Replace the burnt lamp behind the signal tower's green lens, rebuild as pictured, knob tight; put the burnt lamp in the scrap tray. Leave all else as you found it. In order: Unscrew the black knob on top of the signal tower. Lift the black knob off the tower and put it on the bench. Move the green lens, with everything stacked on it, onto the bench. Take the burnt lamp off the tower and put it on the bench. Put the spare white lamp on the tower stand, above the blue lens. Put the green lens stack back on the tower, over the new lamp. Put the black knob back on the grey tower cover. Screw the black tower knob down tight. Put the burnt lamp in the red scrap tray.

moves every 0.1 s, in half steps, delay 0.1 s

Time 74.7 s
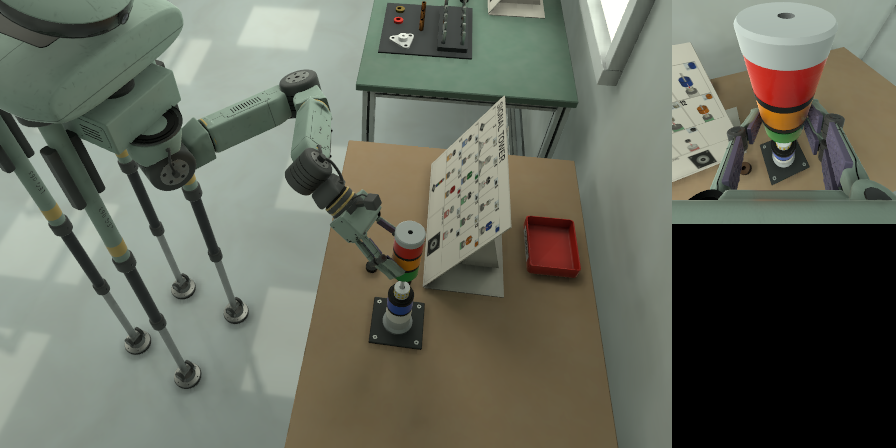C551 R527724406571555455446500416055e478713521

R500540500
R500538500
R500530500
R500520500
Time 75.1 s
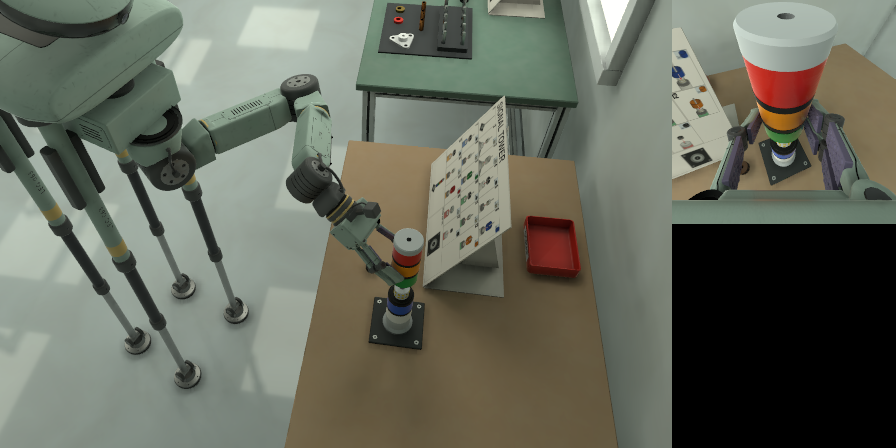C551 R527731406571555455446500416055e477717522

R500510500
hold
hold
hold
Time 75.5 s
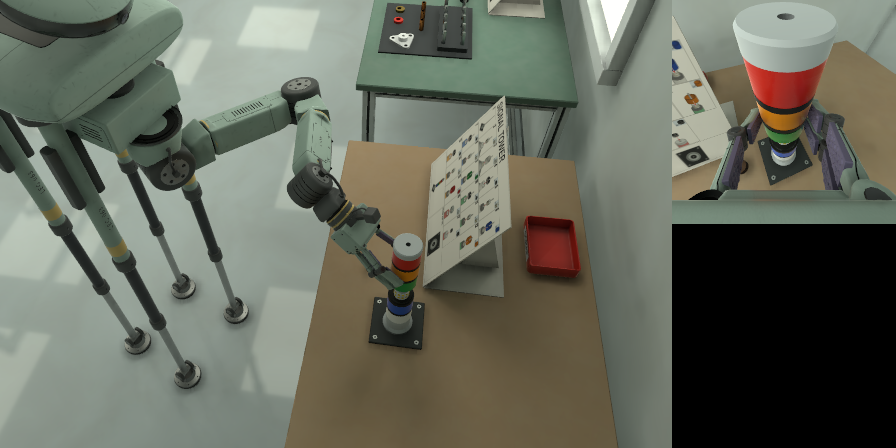C551 R527733406571555455446500416055e477719522

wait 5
R500508500
R501520502
R501528502
R500530500e498512501
R500530500
